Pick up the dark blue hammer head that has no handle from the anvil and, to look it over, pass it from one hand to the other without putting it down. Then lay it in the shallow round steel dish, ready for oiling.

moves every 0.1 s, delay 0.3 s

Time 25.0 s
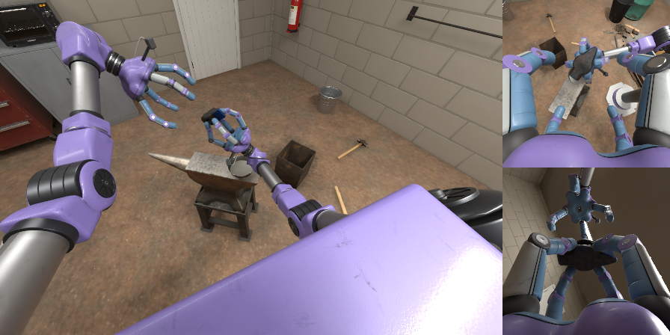C552 R469611403443419513580450534052t500462678i534499677m499534677r462499678 L439590397572569508560443444150t500585679i585500679m500415679r415500679

R518484522489506525500 L496497499500501501500
R520488522489506525500
R521489522489506525500 L501500499
R521492522489506525500
R521494522489506525500
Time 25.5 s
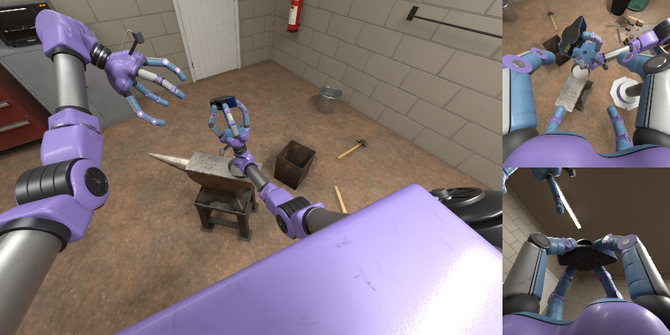C552 R479604414483407533595493530052t500462678i534499677m499534677r462500678 L435588396570571508561446442150t500585679i585500679m500415679r415500679

R521497521489506526500
R521499520489506526500
R519502518490506525500
R519505516490506525500
R517508515490506525500
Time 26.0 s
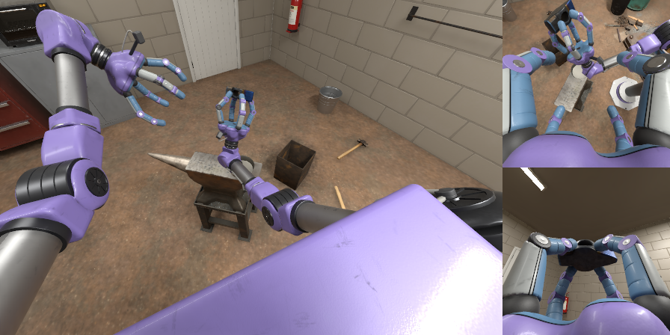C552 R494604427534420550587546515052t500463677i534500677m499535677r462501678 L435588396570571508561446442150t500585679i585500679m500415679r415500679

R515510514490506525500
R513512512490506526500t499522489i474500487m504473487r534492482
R511514509490506526500
R509517507490506525500
R507519506491506525500
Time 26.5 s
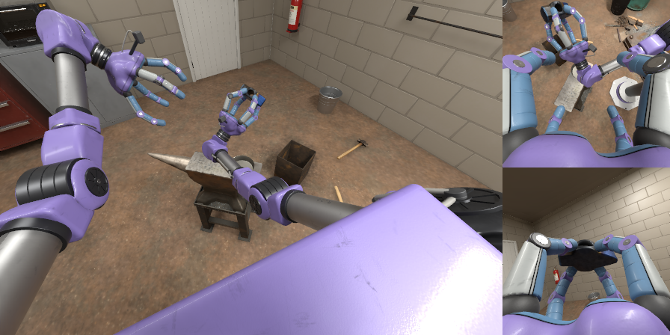C552 R504611433567450555561579497053t500464677i534501677m499536678r462501678 L435588396570571508561446442150t500585679i585500679m500415679r415500679

R504521503491506525500
R502523501490505525500
R499525499490505525500
R497526498491506525500
R494527496491506525500
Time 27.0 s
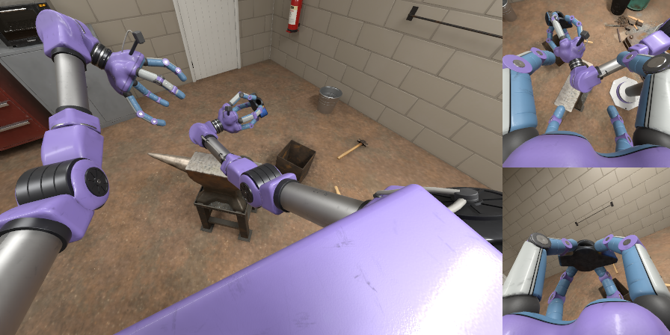C552 R508625435586497551517596477053t500464677i534501677m499536678r462502678 L435588396570571508561446442150t500585679i585500679m500415679r415500679

R492529494490506525500t499522489m504472486r534490481
R490529492490505525500
R488529491491505525500
R487531489491506526500
R486530488491506526500
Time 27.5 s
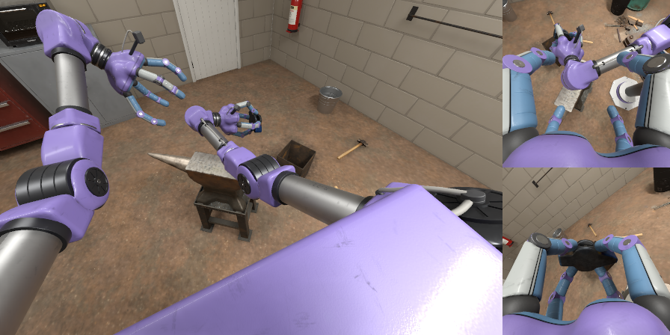C552 R504643433581544538470587462053t500464677i534501677m499536678r462501678 L435588396570571508561446442150t500585679i585500679m500415679r415500679

R485530487490505525500
R486530486490505525500
R486529485491505525500
R488529483492505525500t499522489i475501487
R490527482492505524500
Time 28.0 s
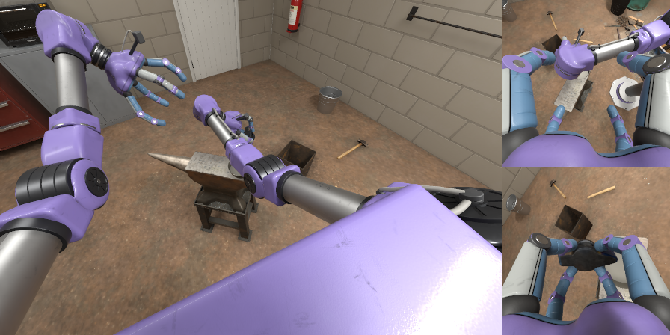C552 R496663426553582520431556455053t500464677i534501677m499536678r462501678 L435588396570571508561446442150t500585679i585500679m500415679r415500679

R494523482492504522500
R497519483494503519500
R500516484495503516500
R501512487496502513500t499522489m504473486r535490480
R502508490497502509500t499522489
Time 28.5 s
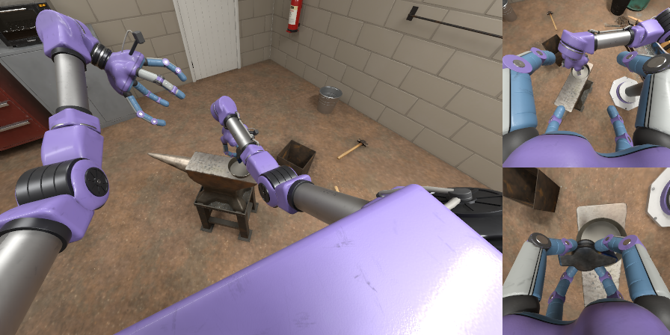C552 R490678416516599505412517456053t500464677i535500677m499536678r462501678 L435588396570571508561446442150t500585679i585500679m500415679r415500679

R502504493498501506500t499522489
Rt499521490
Rt499521490i475502488
Rt499522490m504473487
Rt499522489r535490480
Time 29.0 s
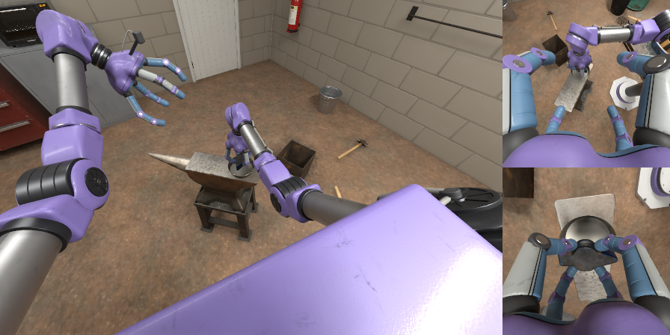C552 R490683411501600500409501458053t500463677i535500677m499536678r462501678 L435588396570571508561446442150t500585679i585500679m500415679r415500679

R500498500500499500500t499523489
R499500500500497500500t499522489m504474487
R498504499501495500500t499522489r535490480
R498507499501493500500t499522489
R499510499500493499500t499522489
R499513500500495500500t499523489
